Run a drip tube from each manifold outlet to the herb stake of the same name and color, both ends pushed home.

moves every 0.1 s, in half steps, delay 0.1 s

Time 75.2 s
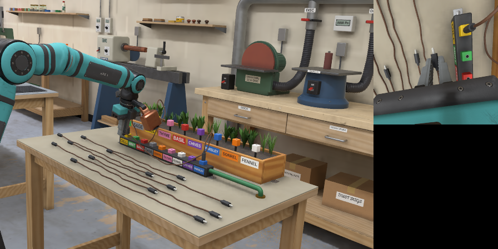C513 R441611674485597518565496575013

R544404483487480458500
R558414479487480458500
R570426473485480458500
R580440469485480456500
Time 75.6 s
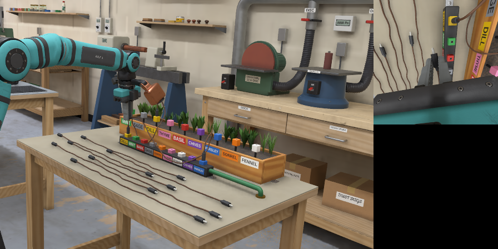C513 R448595672507599510554487583013

R588454465485480456500
R592462463487480456500
R596472463487480456500
R598480463487480456500
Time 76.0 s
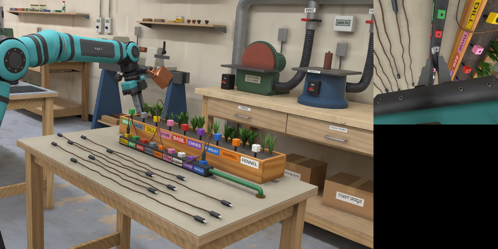C513 R462586667530595505540483590013

R600488463487480456500
R600492461487480456500
R598496461487480456500
R598496461487480456500
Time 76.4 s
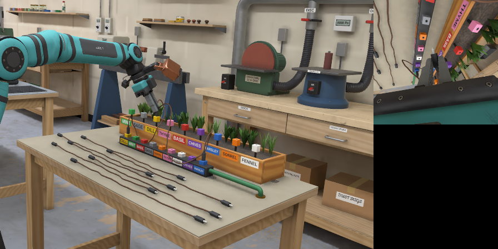C513 R478584661552586503525482595013

R600498461487480456500
R600498461485480456500
R600498463485480456500
R600500463487480456500
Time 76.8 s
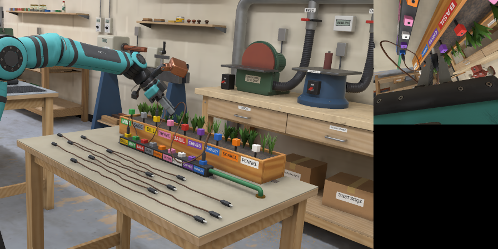C513 R494583655571571504510485598013

R600502465487480456500
R600502465487480458500
R606506467487480458500
R612510469488482462500
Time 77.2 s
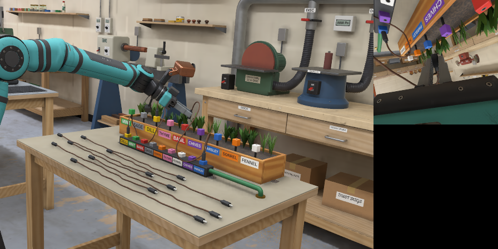C513 R511583649585552508496492600013

R610516475492486470500
R600522483494492482500
R580524491498496490500
R558520497
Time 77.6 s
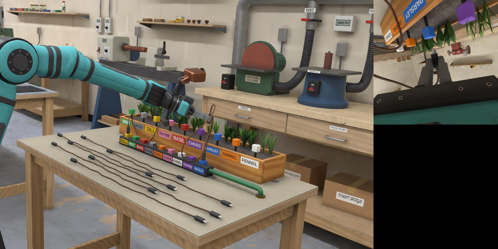C513 R529586645592536513487500599013

R534512500
hold
hold
hold
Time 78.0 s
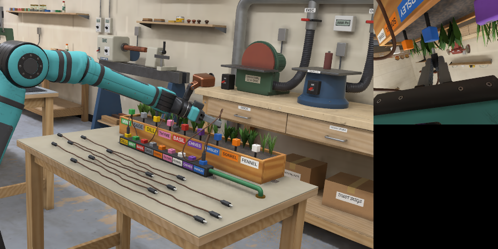C513 R537589645593534513486500599013

hold
hold
R496496500
hold
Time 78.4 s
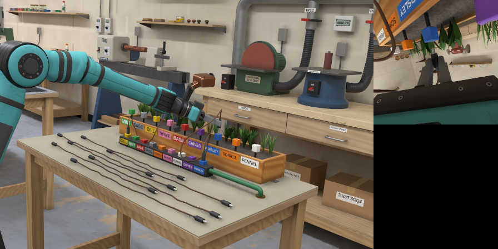C513 R537589645593534513486500599013

hold
hold
hold
hold
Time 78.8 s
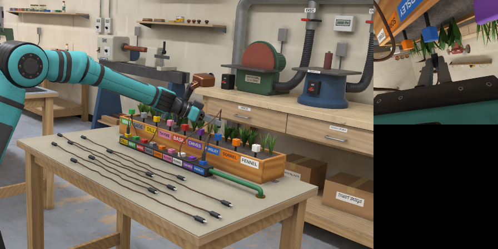C513 R537589645593534513486500599013

hold
hold
hold
R496504500
R494510502
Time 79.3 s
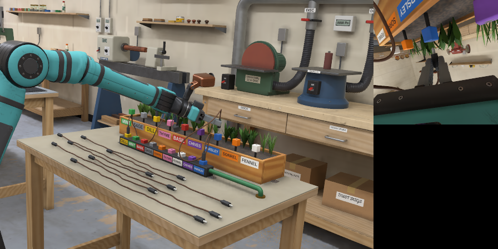C513 R537589645593534513486500599013

R494514502
R496514500
R498516500
R498518498
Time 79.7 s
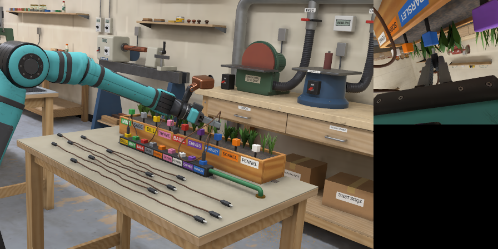C513 R537591645593534513486500599013

R498520500
R496522500
R498522500
R498524500
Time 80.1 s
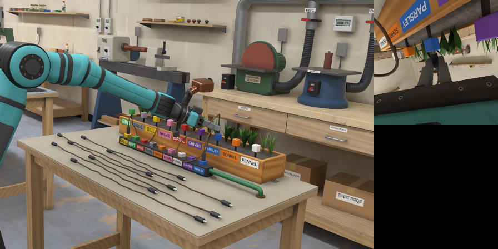C513 R537594645593534513486500599013

R498520500
hold
R498508500
R498502500
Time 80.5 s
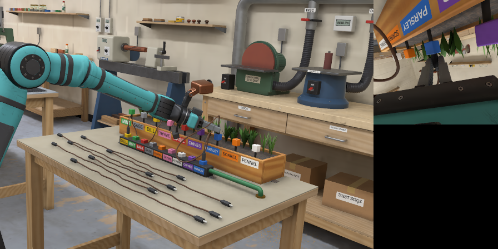C513 R537595645594533513486500599013

R498498500
R498494500
hold
hold
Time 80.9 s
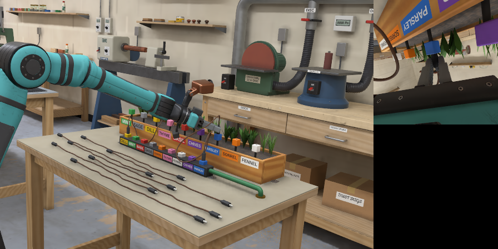C513 R537595645593534513486500599013

hold
R496494500500498500511
hold
hold
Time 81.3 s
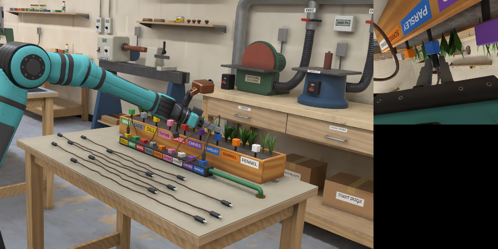C513 R537595645593535513486500599024

R498496498
R488492496
R468484494
R446470491496496502500
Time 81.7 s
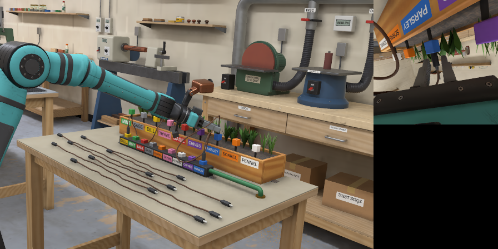C513 R536594645593535514485500599024

R432454487488490504500
R434444483480482506500
R448446483472474508500
R464446484468470510505
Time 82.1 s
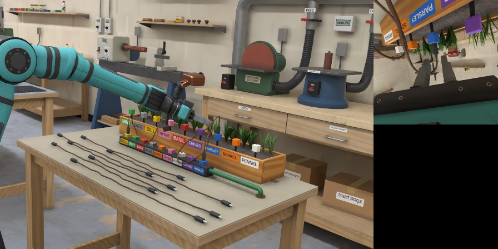C513 R526588643591538517479507598024

R478448484466468512500
R484448482466468512500
R486450478466466512500
R482456474466466512500
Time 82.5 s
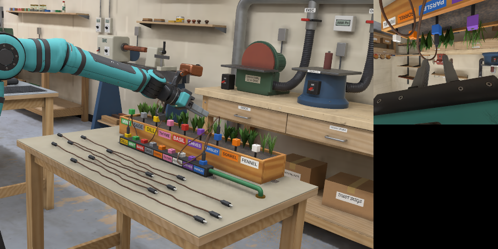C513 R522580640584548524462523589029

R480464466464466512500
R476474460464466512500
R471486458464466512500
R471498456464466512500
